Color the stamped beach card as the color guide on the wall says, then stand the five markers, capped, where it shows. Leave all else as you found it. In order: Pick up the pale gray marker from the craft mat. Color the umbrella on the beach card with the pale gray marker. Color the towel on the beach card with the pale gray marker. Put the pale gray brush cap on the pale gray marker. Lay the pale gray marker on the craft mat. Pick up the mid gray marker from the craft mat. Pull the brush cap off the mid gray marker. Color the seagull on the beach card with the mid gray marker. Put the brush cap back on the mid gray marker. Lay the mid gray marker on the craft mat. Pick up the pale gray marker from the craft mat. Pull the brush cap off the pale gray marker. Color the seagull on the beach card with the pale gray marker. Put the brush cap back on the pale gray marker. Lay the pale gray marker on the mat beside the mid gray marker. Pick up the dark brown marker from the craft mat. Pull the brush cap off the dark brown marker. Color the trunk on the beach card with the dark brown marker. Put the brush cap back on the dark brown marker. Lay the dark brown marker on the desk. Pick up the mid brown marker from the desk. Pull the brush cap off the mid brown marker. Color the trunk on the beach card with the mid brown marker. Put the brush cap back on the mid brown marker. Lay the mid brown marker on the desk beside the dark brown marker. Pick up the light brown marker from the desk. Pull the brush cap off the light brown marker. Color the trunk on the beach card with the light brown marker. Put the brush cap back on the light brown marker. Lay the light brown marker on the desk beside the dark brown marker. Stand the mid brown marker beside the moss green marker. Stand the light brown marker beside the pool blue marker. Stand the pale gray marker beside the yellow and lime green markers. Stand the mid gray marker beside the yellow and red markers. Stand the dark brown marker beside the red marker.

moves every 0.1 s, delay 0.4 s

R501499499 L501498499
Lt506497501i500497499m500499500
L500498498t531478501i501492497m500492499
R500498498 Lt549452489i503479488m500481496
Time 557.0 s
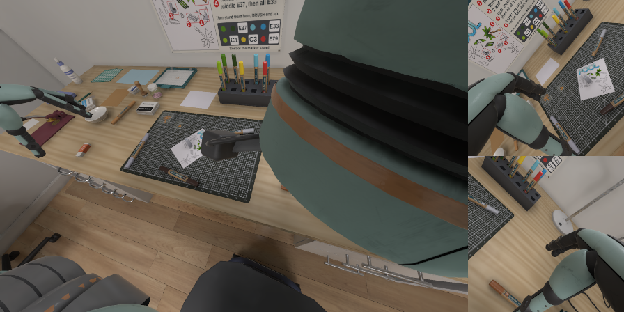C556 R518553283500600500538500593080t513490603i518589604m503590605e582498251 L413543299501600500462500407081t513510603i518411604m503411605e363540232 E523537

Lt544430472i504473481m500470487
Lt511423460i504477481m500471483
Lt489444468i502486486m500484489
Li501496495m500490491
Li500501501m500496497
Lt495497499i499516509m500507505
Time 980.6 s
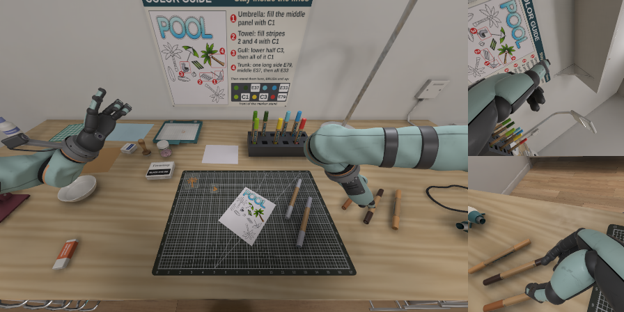C544 R584588306570559540518540410019t513518604i513562605m505537563e603528273 L441541322586454476481515403000t555420567i519443583m505441587e377528251 E500523

R497502498491493498500e488500506
R499502498495496499500
hold
hold
hold
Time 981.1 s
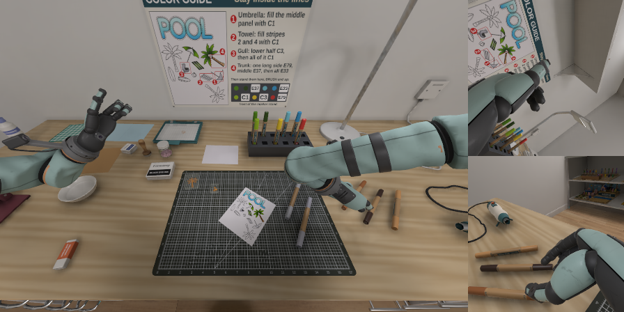C544 R581592305567562540546507411019t513518604i513562605m505537563e590524280 L441541322586454476481515403000t555420567i519443583m505441587e378528251 E500523

hold
hold
R501498500
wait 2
R501503499e497501502
R503509499e495505504
R504516500500501500500e497511505
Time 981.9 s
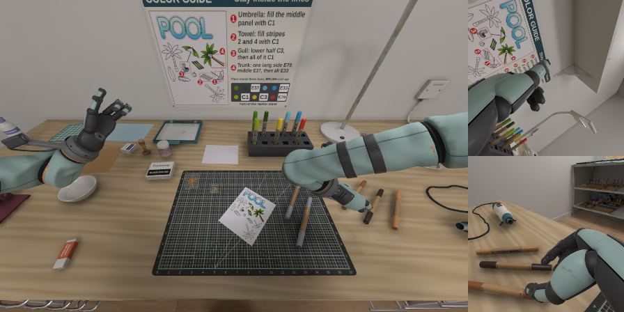C544 R581593305566564538550500413019t513518604i513562605m505537563e589524280 L441541322586454476481515403000t555420567i519443583m505441587e377528251 E500523

R505520500
R504519499
R503516499
R501512499
R500508499
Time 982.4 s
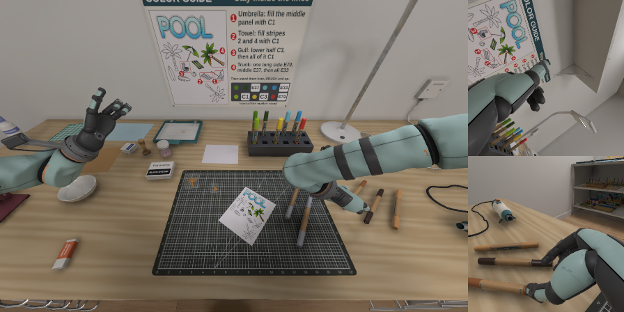C544 R582597305567564538549500413019t513518604i513562605m505537563e588525282 L441541322586454476481515403000t555420567i519443583m505441587e378528251 E500523

R500504499
R501501499
R501501499500501501500t498499500i499500500
Rt497499500
Ri498500500
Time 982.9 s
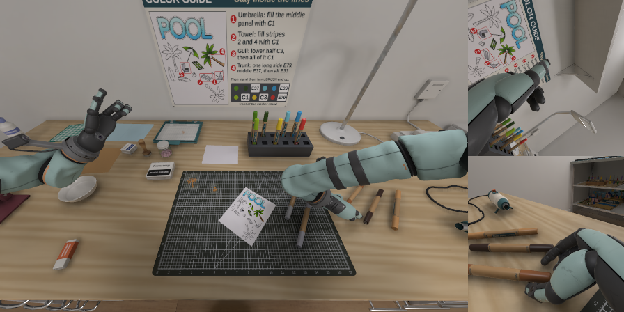C544 R582606306567564538549500413019t514518604i513562605m505537563e588532283 L441541322586454476481515403000t555420567i519443583m505441587e378528251 E500523

R502500500t496499500
R502499500t497502500i498499500
Rt498504500i499496500
R501500499500500500500
Rt499505500
Rt499505500i500495500
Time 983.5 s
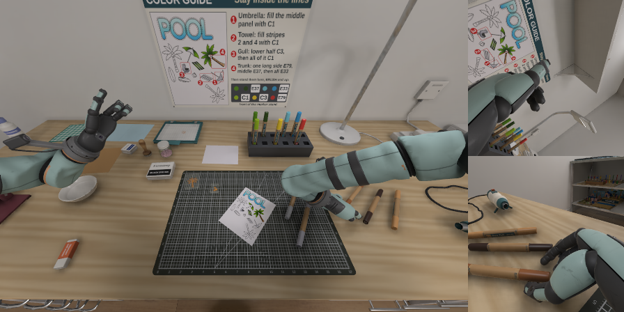C544 R583606306567564537549500413019t514517604i514561605m505537563e588533284 L441541322586454476481515403000t555420567i519443583m505441587e378528251 E500523

hold
Rt499504500i500495500
Rt498504500i499494500
Rt498505500i499493500
Ri500492499
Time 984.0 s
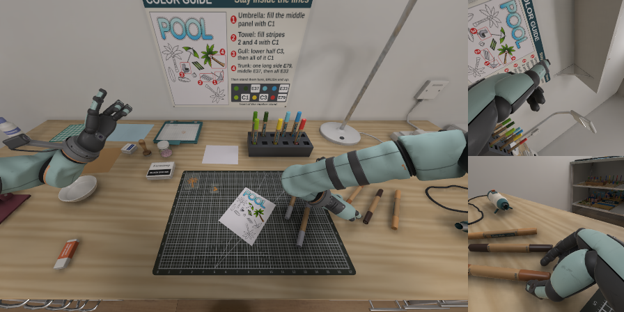C544 R583606306567564537549500413014t514522605i513560606m505537563e588532284 L441541322586454476481515403000t555420567i519443583m505441587e378528251 E500523

Rt499505500i500490499
Rt499506500i500491499
Rt499504499i500494499
Rt500512495i502486495m500500498
Rt501520491i503479490m500500497
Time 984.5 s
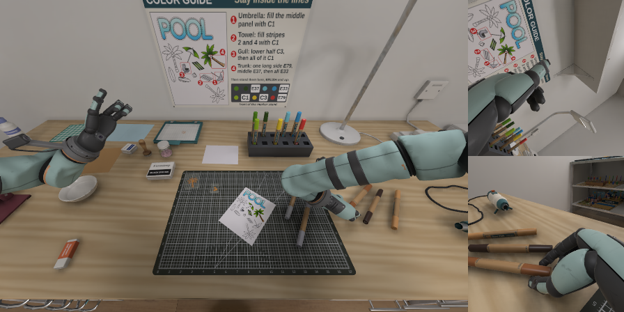C544 R583606306567564537549499413007t514527605i513556606m505537563e588532284 L441541322586454476481515403000t555420567i519443583m505441587e378528251 E500523

Rt501523490i504477489
Rt501524490i503477490m500500497
Rm500500497
Rt501523490
hold
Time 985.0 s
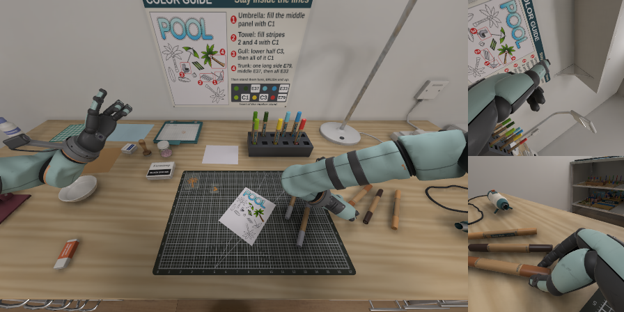C544 R583606306567564537549500413002t514529605i514551606m505537561e588532284 L441541322586454476481515403000t555420567i519443583m505441587e378528251 E500523

Rm500500497
hold
hold
Rm500500498
R501499499
R501494499
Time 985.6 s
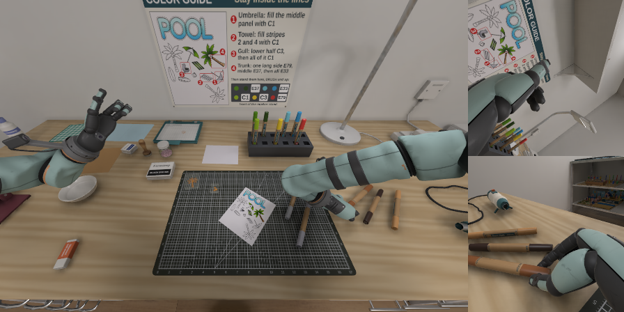C544 R583606306567564537549500413002t514529604i514550606m505537556e588532284 L441541322586454476481515403000t555420567i519443583m505441587e378528251 E500523

R501488499m500501499
R501476499t501517494i502483493m500501499
R500466499501500501500t501511497i501489496
R497457501503502504500
R492454504506503507500t501513496i502488496
R485468509512506514500t502516494i503486495e505479488
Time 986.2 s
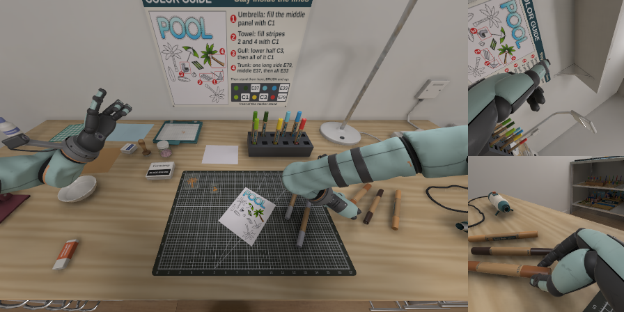C544 R582602305567564537549500413002t513529604i514551606m505537553e588530283 L441541322586454476481515403000t555420567i519443583m505441587e377528251 E500523

R478484513516508521500t502518493i503484494
R476490515517509524500t503520492i503481492
R476491515517510525500t503521491i503479491
R476490516515510526500t503523490i504477490
R476489516513511527500
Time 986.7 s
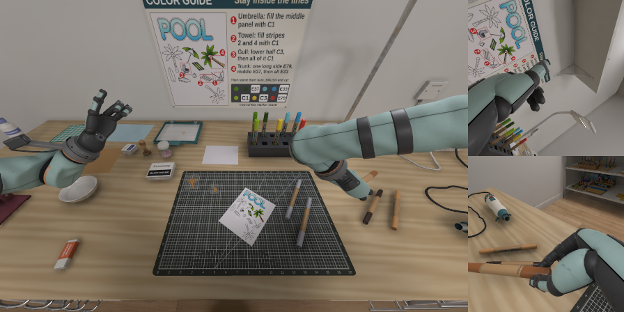C544 R577584309558570543541520411003t513529605i514551606m506538553e591515276 L441541322586454476481515403000t555420567i519443583m505441587e378529251 E500523

R477488515511512528500
R478487516510512528500
R479486516508512528500
R479485516506513528500
R479485516505515528500
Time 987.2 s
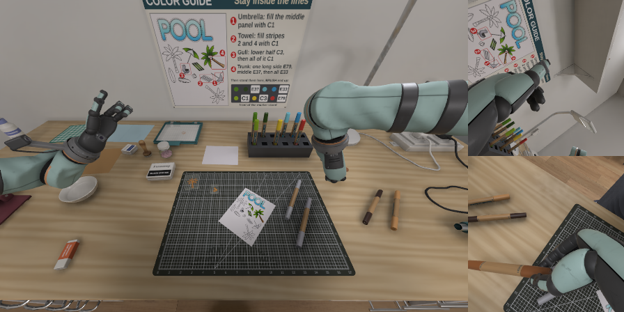C544 R562579319531578555503557418002t514530604i513551606m506538553e600517271 L441541322586454476481515403000t555420567i519443583m505441587e378529251 E500523

R480484515504516528500
R481483515502517527500
R482483515501518526500
R483482515501520526500
R483482515500521525500
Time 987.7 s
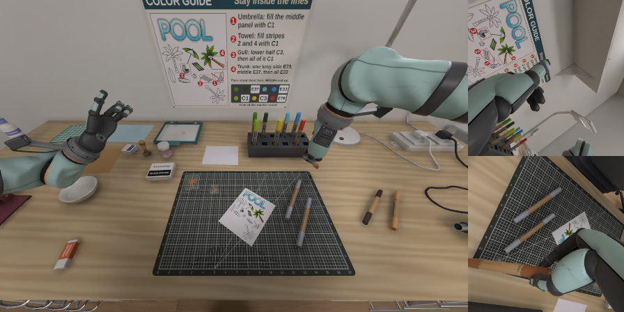C544 R549571328505580560452555431002t514530604i513551606m506538553e606522268 L441541322586454476481515403000t555420567i519443583m505441587e378529251 E500523

R484481514499522523500
R484481513499523522500
R485481512499524520500e500496500
R486482512499524518500e496492500
R489484509499520515500e496493501
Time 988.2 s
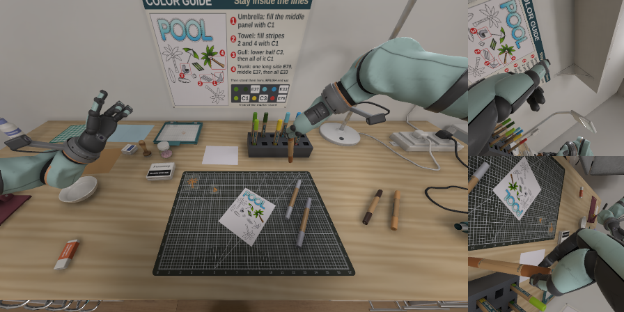C544 R539562336490578562415526455002t514530604i513551606m506538553e609526267 L441541322586454476481515403000t555420567i519443583m505441587e378529251 E500523

R491488507498516512500e495492501
R494491505499511508500t502520492i504480492e495492501
R497494502500507505500t501513495i503486495m500500499e497498502
R499496500t501511496i502489496e498500502
hold
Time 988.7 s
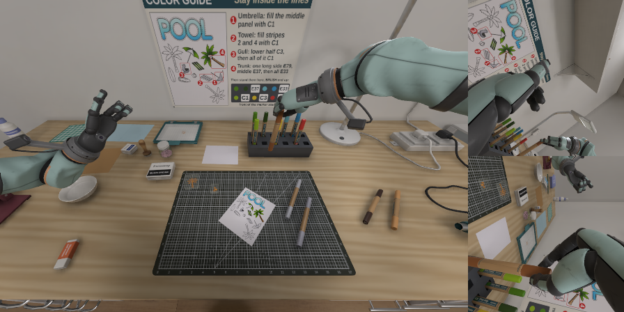C544 R531551344491576565401490498002t514530604i513551606m506538553e609523266 L441541322586454476481515403000t555420567i519443583m505441587e378529251 E500523

hold
hold
hold
hold
R500499503499500499500t501510497
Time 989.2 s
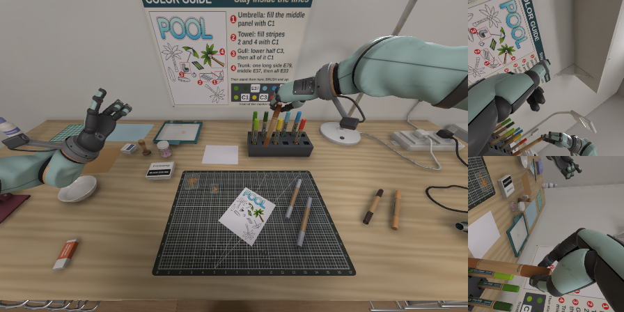C544 R530549345492576565402483507003t514529604i513551606m506538552e608520265 L441541322586454476481515403000t555420567i519443583m505441587e377528251 E500523

R500500509498500498500t500509497i501491497m500500501
R499501518497500496500t500508498i501492498
R499501526497500493500i501491498
R499501532497500494500t501509497
R500500534497501496500t501510497i502490497
R506500534t501511496i502489496
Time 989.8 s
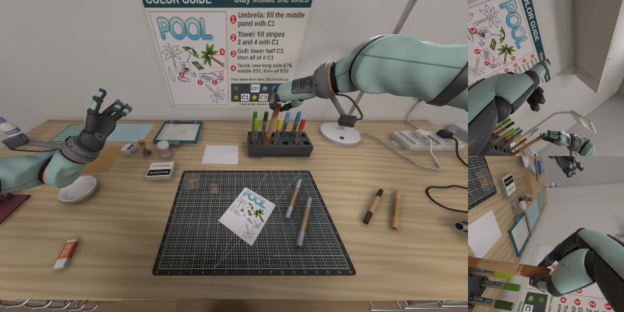C544 R529550347493577564401485507003t514529604i513551605m506538552e606520267 L441541322586454476481515403000t555420567i519443583m505441587e377528251 E500523

R512499532i502488496
R518500530
R521502527t501511497
R518509520
R513516513e488511508
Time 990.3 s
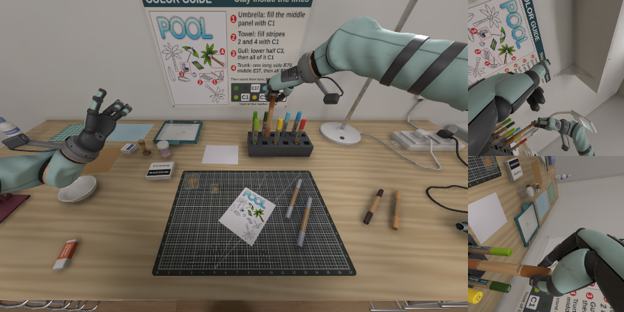C544 R530551365500581559400494508003t513529605i513551606m506538553e593524278 L441541322586454476481515403000t555420567i519443583m505441587e378528251 E500523

R507514506t501509497i501491497
R502509500t501506498i501494498
R501504497t501505499i501495499m500500502
R501500498m500499503
hold
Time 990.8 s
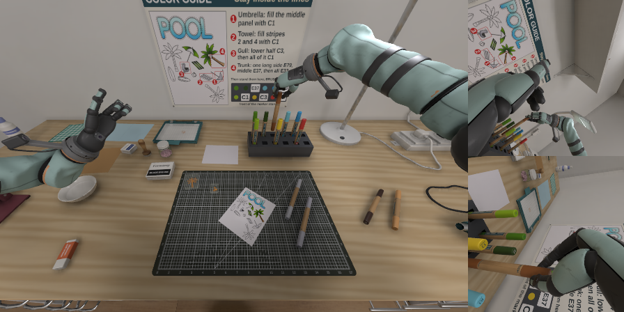C544 R539555378500581559401494508003t513529605i513551606m506538553e585530284 L441541322586454476481515403000t555420567i519443583m505441587e377528250 E500523

Rt500506498
hold
hold
R500498497
hold
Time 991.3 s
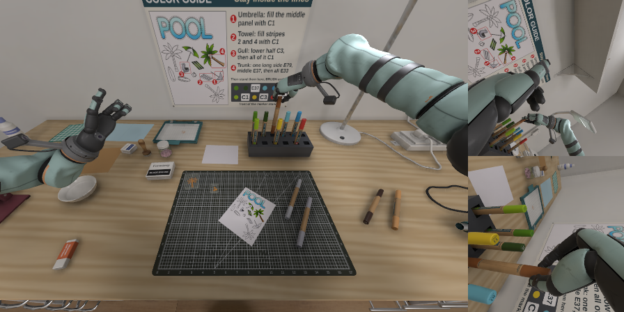C544 R539558379500580559401494508004t514528605i513552606m506537555e585532284 L441541322586454476481515403000t555420567i519443583m505441587e377528251 E500523

hold
hold
R501500497
R502503496500500501500
R502505496501500502500
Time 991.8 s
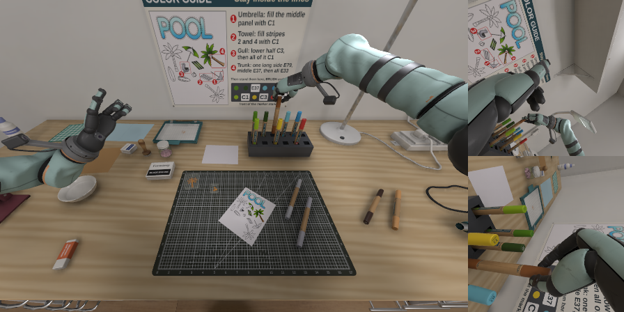C544 R539558379500580559401494508003t514528604i513552606m506537556e585532284 L441541322586454476481515403000t555420567i519443583m505441587e377528251 E500523

R502505498
R501505498
R500504498
hold
hold
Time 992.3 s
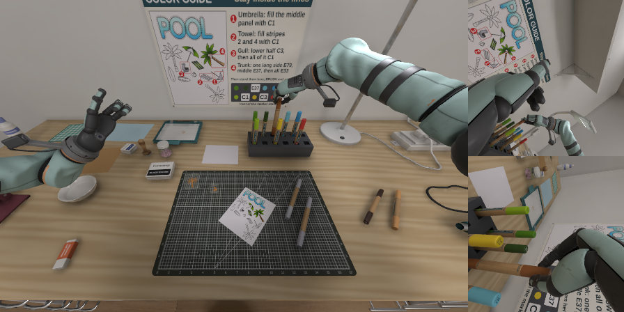C544 R539560378499580560401493508003t514528604i513552606m506537556e587533284 L441541322586454476481515403000t555420567i519443583m505441587e377528251 E500523

hold
hold
hold
hold
R501503498
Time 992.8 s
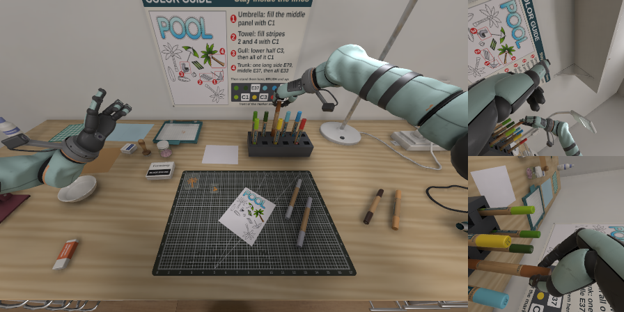C544 R540562378499580560401492508003t514528604i513552606m506537556e588534283 L441541322586454476481515403000t555420567i519443583m505441587e377528251 E500523

R501508498
R501514498499500500500
R501518498
R500515498
R501510497
R501504497
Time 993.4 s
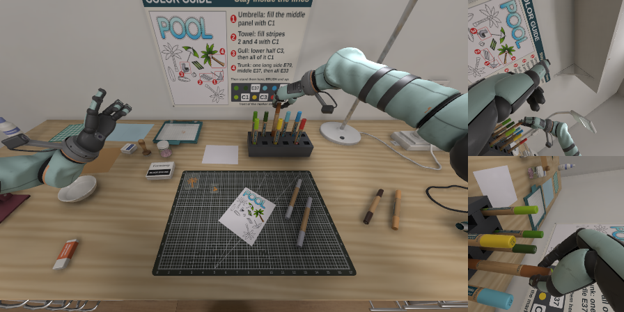C544 R540564378499580560401493508003t514528604i513552606m506537556e589535284 L441541322586454476481515403000t555420567i519443583m505441587e377528251 E500523

hold
hold
hold
Rt500504499i500495498m500500501
Rt500501500i500498500
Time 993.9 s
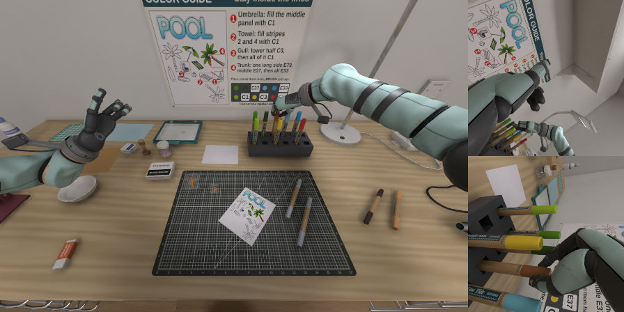C544 R540572378499581559401493508003t514528604i513552606m506537556e590539284 L441541322586454476481515403000t555420567i519443583m505441587e377528250 E500523

Rt500499500i500501500m500500499
Rt500499500i500502500m500500499
Rt500498500i500502500
Rt500498500i500503500
Rt500495500i500505500m500500501
Rt500494500i500505500m500500502
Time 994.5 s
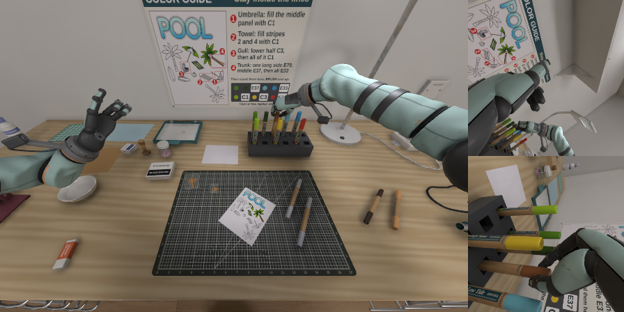C544 R540572378499581559401493508005t513527605i513553606m506537556e590539284 L441541322586454476481515403000t555420567i519443583m505441587e377528251 E500523

hold
Ri500501499m500500505
Rm500500505
hold
hold
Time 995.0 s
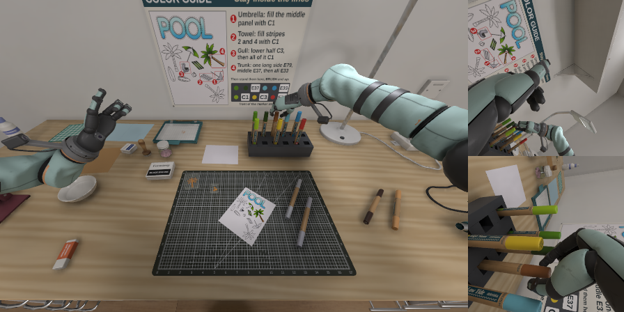C544 R540572378499581559401493508010t513524605i513557606m506537556e590539284 L441541322586454476481515403000t555420567i519443583m505441587e377528251 E500523

R500493498
R501487496t500497500i500502500
R503478491499499499500i500503500
R507472486499496496500e501483497
R517483477497489488500
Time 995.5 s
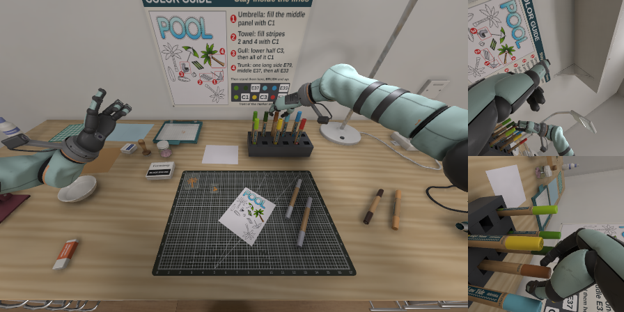C544 R540572378499581559401493508015t513520605i513559605m506537562e590539284 L441541322586454476481515403000t555420567i519443583m505441587e377528251 E500523

R526498469495483481500
R531505466495480478500
R533508464494480477500
R533509463493480476500
R533509463492479476500e507490493
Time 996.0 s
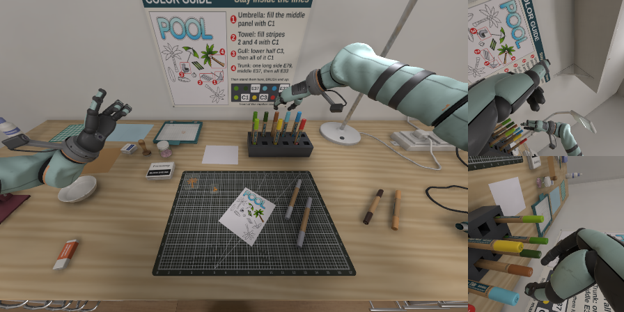C544 R542563373500581558400498503019t513518605i513562605m506537562e592532281 L441541322586454476481515403000t555420567i519443583m505441587e378528251 E500523

R532509463491480476500
R531509463491481476500
R531510463491480475500
R530511464490480475500
R529512464489481476500
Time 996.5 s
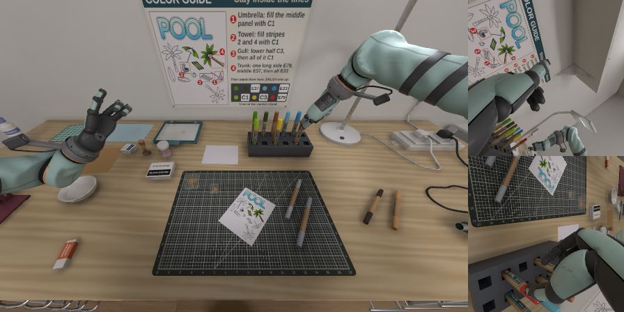C544 R561568353517584552417541461019t513517605i513562605m506537562e601527275 L441541322586454476481515403000t555420567i519443583m505441587e377528251 E500523

R529512463489482476500
R528512463489482476500
R527513463488481476500
R527514463487481477500
R526515464486481477500
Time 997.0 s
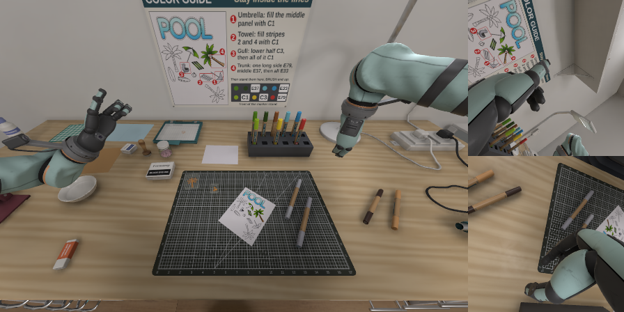C544 R577573335534580549457559432019t513517605i513562605m506537562e607524268 L441541322586454476481515403000t555420567i519443583m505441587e377528251 E500523

R524515464486481478500
R523516464485481479500
R521517465484481480500
R519516467485482482500
R515514472487484486500
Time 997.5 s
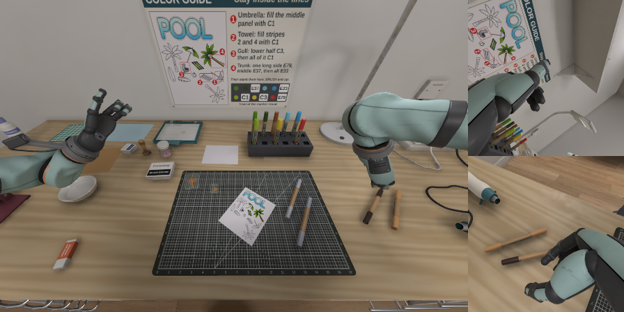C544 R592580315551572548511550414019t513517605i513562605m506537562e613523262 L441541322586454476481515403000t555420567i519443583m505441587e377528251 E500523

R511511478489487490500
R507507485492491493500
R504504490495495496500
R502501495498498498500
hold
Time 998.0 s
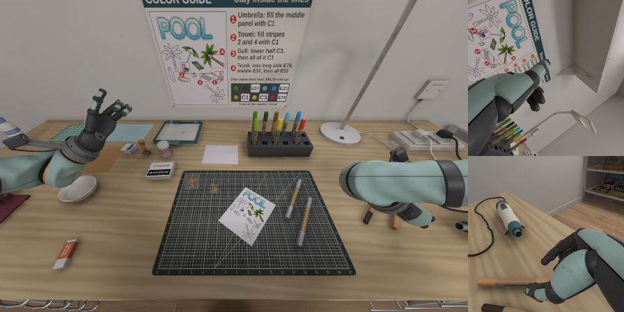C544 R604590296558564550558511419019t513517605i513562605m506537562e617526258 L441541322586454476481515403000t555420567i519443583m505441587e377528251 E500523

hold
hold
hold
hold
R500499500
hold
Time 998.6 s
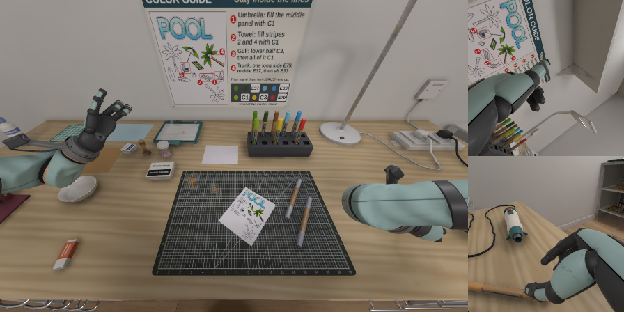C544 R607593291558564550566500424019t513517605i513562605m506537562e617527258 L441541322586454476481515403000t555420567i519443583m505441587e377528251 E500523

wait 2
R500503499
R501508500500501500500
R503515500
R504520500500501500500
R503519500
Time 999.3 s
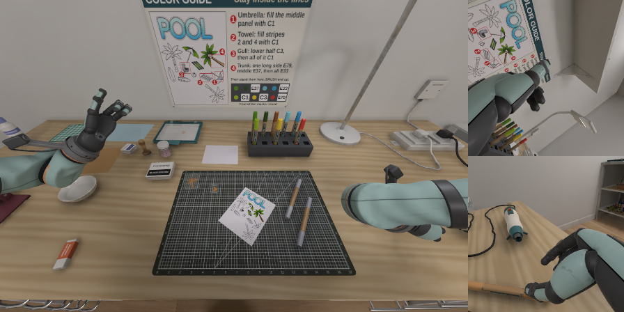C544 R607593291558564550565500424019t513517605i513562605m506537562e617527258 L441541322586454476481515403000t555420567i519443583m505441587e377528251 E500523

R501514500
R500510499
R500508499
R500504499
Rt499500500
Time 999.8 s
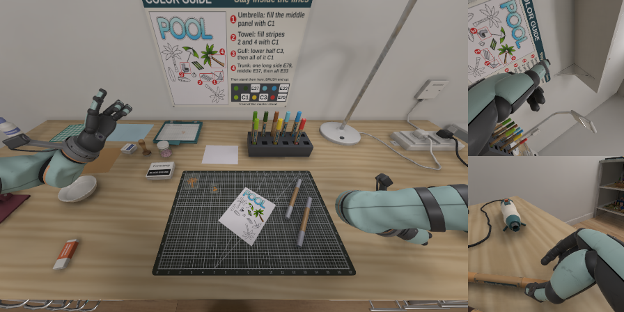C544 R608601292559564549564500423019t513517605i513562605m506537562e617533261 L441541322586454476481515403000t555420567i519443583m505441587e377528251 E500523

Ri499500500
hold
Rt498504499i499498500
Rt498506500i499496500
hold
Ri499495500
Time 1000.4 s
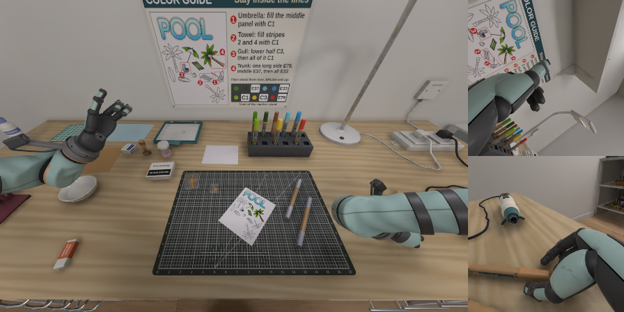C544 R608606292559564549564500423019t515517605i514562605m506537562e616536262 L441541322586454476481515403000t555420567i519443583m505441587e378528251 E500523

Rt498505500i499495500
Rt498505500i499494500
Rt498506499i499493499
Rt499506499i500492499
R500501500500501501500t499506499i500492499
Rt499504500
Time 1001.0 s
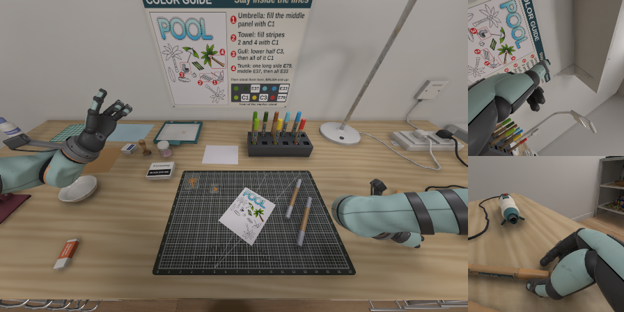C544 R608606292559564549564500423012t514523605i513560606m506537562e616536263 L441541322586454476481515403000t555420567i519443583m505441587e378528251 E500523

Rt499503500i500493499
R501500500t499503500i500493499
Rt499503499
Rt500511496i501487496m500500498
Rt501519491i503479491m500500497
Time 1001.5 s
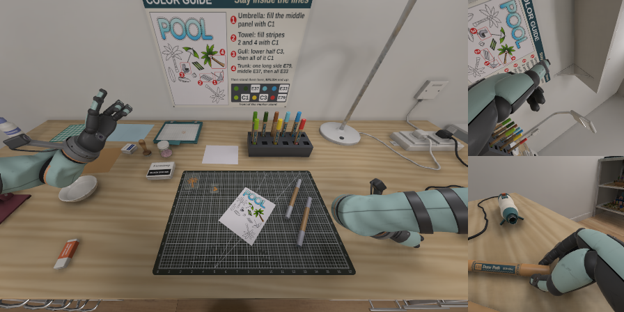C544 R608606292559564548563500423003t514530604i514556606m506537562e616536263 L441541322586454476481515403000t555420567i519443583m505441587e378529252 E500523

Rt502521490i504477490 L501498499
Rt502521491i504477490m500500497
hold
Rm500500497
hold
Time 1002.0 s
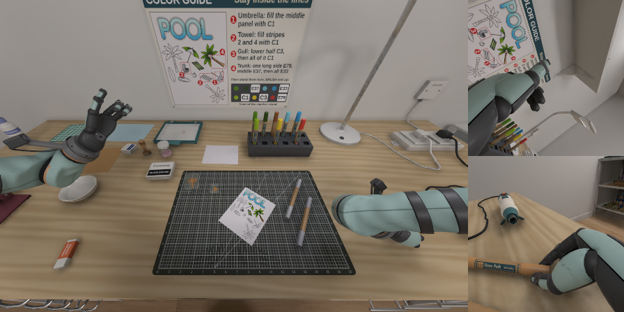C544 R608606292559564548563500423000t514532604i513552605m506537560e616535263 L441541322586454476481515403000t555420567i519443583m505441587e378528251 E500523

hold
R500495499m500500498
R500489499
R500477499t501518492i503481492m500500498
R500466499t500512496i502488496m500500498
R499456501502502502500t500510496i502489496m500501498
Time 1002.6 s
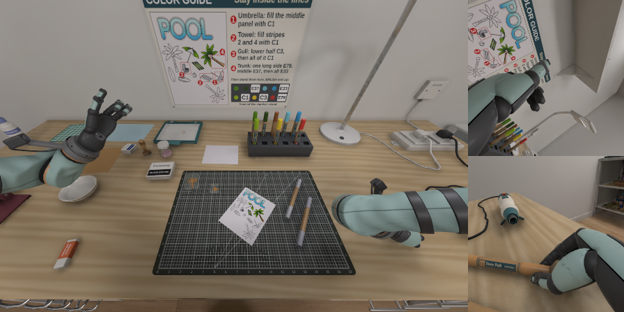C544 R608606292559564548563500423000t514532604i513552605m506537556e616535263 L441541322586454476481515403000t555420567i519443583m505441587e378528251 E500523

R496453505505506505500t501513495i503487495e499469486
R492464510509512511500t502516494i503484495e497477491
R489479515512517517500t502518493i503483494
R489486518513519520500t503520491i503481492
R489487518514519520500t503522490i503478490
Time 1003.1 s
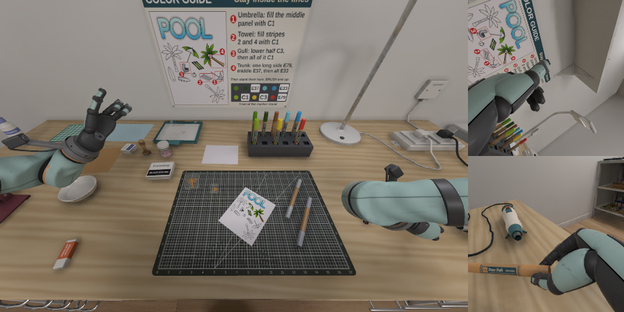C544 R608591292558565549563502422000t513532604i513552605m506537553e618526257 L441541322586454476481515403000t555420567i519443583m505441587e377528251 E500523

R488486517514519520500
R487485517513519521500t508520491
R487485518513519521500t511520491
R488486518512519521500t512521491i503480492
R488486517512519521500
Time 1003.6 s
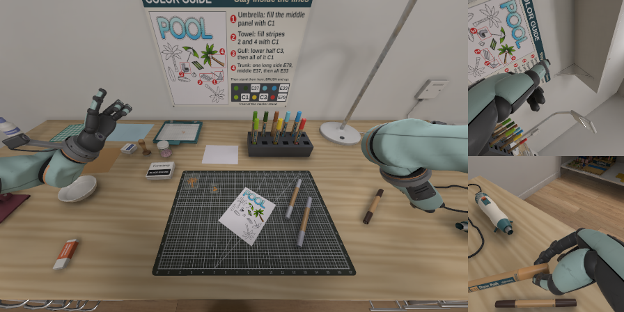C544 R603580300553571546535532412000t511533604i520550605m506538553e618519252 L441541322586454476481515403000t555420567i519443583m505441587e377528251 E500523

R488486517512519521500
R487486517512518521500
R487486517511518522500t502522489i504480491
R487486518511519522500t500521490
R486486518510520522500
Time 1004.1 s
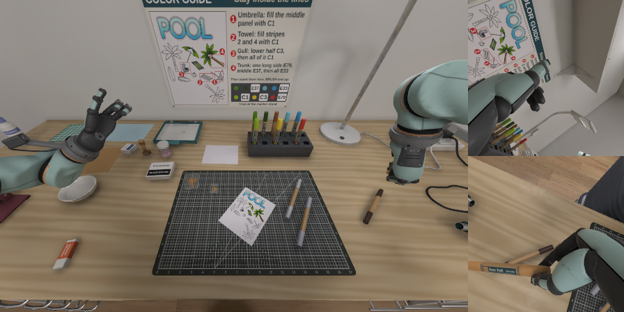C544 R595573310540579547483557419000t513532604i513550605m506538553e619519250 L441541322586454476481515403000t555420567i519443583m505441587e377528251 E500523

R486486517510520522500t497519491i504479491
R486486517510520522500
R486485518509520521500
R485486518509520521500
R484486518509521521500
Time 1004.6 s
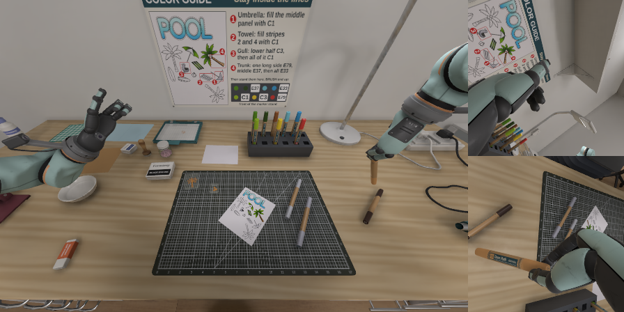C544 R587566321525582552434554447000t519534604i513551605m506538553e621521247 L441541322586454476481515403000t555420567i519443583m505441587e377528251 E500523

R484486518508521521500
R484486518507521521500t497519491i504478490
R484486516507520519500
R486489513506517515500
R488491510504514512500e497497504
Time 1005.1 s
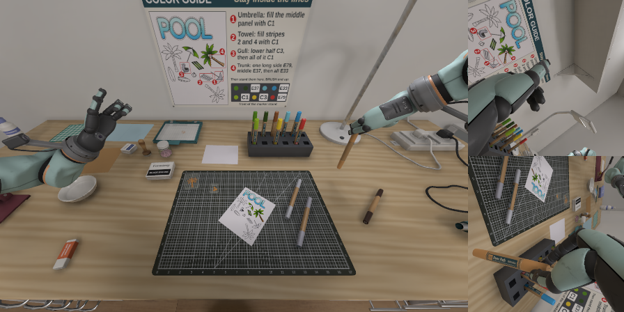C544 R578558332513580559404525488000t518534604i513551605m506538553e623522245 L441541322586454476481515403000t555420567i519443583m505441587e377528251 E500523

R492493507503509509500e496495504
R495496503502505505500t500514495i502484494e497498505
Rt500508497i501490496
R499498499501501501500
R500499499i500490497
